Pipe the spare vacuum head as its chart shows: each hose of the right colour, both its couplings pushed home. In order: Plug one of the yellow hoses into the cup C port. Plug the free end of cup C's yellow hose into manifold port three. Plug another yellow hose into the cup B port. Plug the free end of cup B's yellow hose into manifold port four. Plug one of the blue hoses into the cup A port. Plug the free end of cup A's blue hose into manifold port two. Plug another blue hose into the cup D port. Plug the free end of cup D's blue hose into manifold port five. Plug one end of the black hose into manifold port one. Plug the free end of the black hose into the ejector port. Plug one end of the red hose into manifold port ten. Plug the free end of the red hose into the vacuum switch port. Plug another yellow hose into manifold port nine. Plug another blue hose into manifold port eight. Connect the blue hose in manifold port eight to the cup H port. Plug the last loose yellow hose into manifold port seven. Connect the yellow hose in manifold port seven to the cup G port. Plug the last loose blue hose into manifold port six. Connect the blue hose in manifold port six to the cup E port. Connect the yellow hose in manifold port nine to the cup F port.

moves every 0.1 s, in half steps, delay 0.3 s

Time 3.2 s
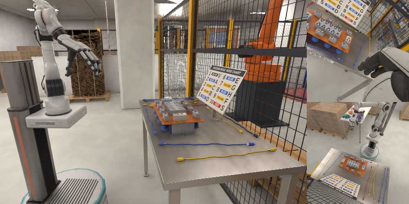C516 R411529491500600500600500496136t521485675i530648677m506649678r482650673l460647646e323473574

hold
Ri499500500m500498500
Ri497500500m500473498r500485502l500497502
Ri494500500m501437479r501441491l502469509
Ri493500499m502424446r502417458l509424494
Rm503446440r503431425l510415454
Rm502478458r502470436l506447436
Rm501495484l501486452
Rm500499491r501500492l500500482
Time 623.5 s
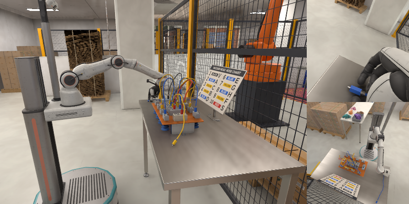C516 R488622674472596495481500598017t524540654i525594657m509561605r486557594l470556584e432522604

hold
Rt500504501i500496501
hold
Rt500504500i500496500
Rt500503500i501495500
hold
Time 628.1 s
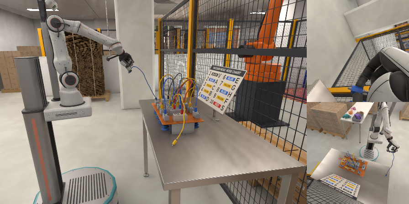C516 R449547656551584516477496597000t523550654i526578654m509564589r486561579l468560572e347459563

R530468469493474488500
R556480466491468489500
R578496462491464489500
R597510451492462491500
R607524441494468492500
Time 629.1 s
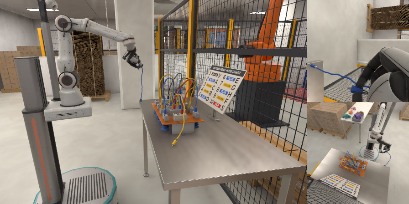C516 R476540633559569541437509577000t523550654i526579655m509564589r486561579l468560572e364459569

R557556410509544492500
R552558407508548494500
R550558406506552495500
R546556407506554495500
R541554410505552497500
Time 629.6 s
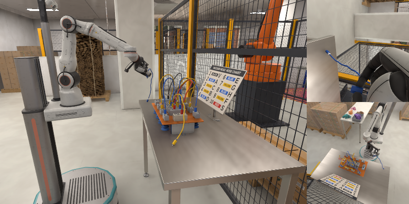C516 R494555608574563524466504594000t523550654i526579655m509564589r486561579l468560572e371460567

R534548418505548497500
R527536437502540499500
R519526449500532500500
R512516466500522500500
R506506485
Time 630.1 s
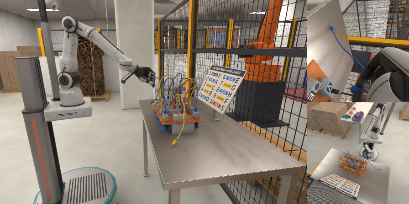C516 R505568585579562493509499600000t523550654i526579655m509564589r486561579l468560572e374461565

Rt507524486i503484493
Rt507522488i502486495
Rt507518490i502490497m500501499r500501498l501500499
Rt505513493i501494498m500501498
Rt502509496i502491496m500500499r500500499
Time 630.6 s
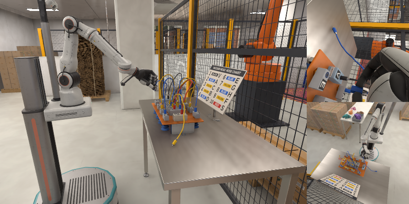C516 R507570580577562486518500598000t524550654i526579656m509564589r486561579l468560572e375461565

R500498500t500506499i502489494
hold
R499498502t497505500i502490494m500500501r499500501l501499501
Rt497507499i502490495
Rt496496504i499501502m500498513r500496511l501496510
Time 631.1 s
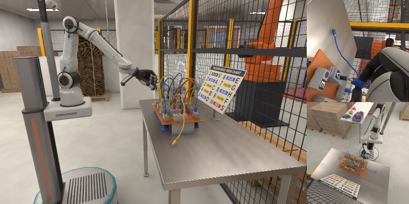C516 R507570580577562486519500598000t529558651i527575655m509564587r486562578l469560571e375461565

Rt497500503i500497501m500497517r500496515l501496513
Rt498501502i500496500
Rt499504501i501495499
Rt500504500r500500501
Rt500505500
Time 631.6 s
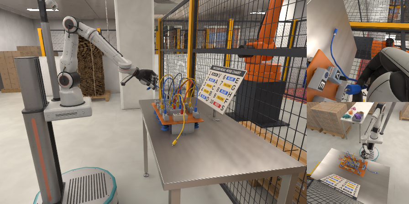C516 R507570580577562486519500598000t525557654i527575657m509561602r486557591l469555582e375461565

Rt500505499
Rt499502499i500497498
Rt501510494i502488492m500501498r500500498l501500498
Rt503518489i504480487m500500496r500500496l501501496
Rt504524485i506476482m500500495r500500496
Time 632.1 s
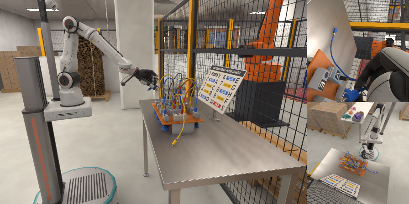C516 R507570580577562486519500598000t525559656i527575659m509561605r486557594l469555585e375461565

Rm500500495r500500496l501501496
Ri505477484m500500495r500500496l501501496
Rm500500496r500501496
Rm500500496r500501496l500501497
Rm500500496r500501496l500501497
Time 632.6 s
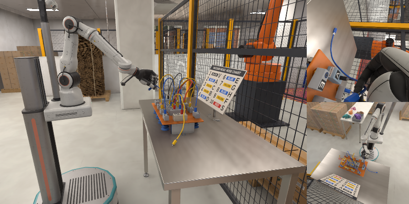C516 R507570580577562486518500598000t524560654i527574657m509562599r486557588l470556580e375461565

Rm500500496r500501496l500501497
Rm500501496r500501496l500501497
Rr500501497
Rm500502498r499502498l500501498
hold
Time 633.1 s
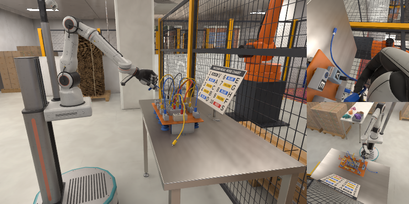C516 R507570580577562486518500598000t525560654i527574657m510562591r486559582l469558574e375461565

Rr499502499
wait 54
R502512499
R507524496499498502500
R506520495
hold
R498500499
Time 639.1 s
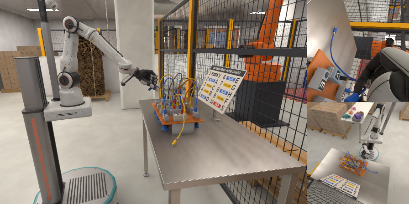C516 R507572580577562486518500598000t525560654i527574657m510564589r485561579l469560572e378462565

hold
hold
hold
R502510499
R506522495499498502500
